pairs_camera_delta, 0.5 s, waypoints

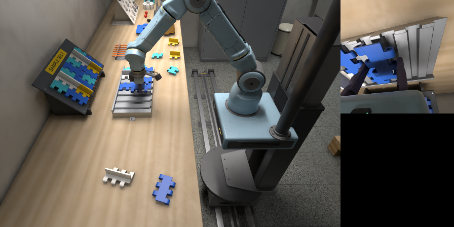R -142 -112 1082, 1 74 68, 2 68 -74, 65. Base. Camera 738, -1 -73 -68

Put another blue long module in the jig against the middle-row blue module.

position x=-1 y=+2 z=+2 grip=-6 | base forward=+0 left=+0 turn_left=+0.0
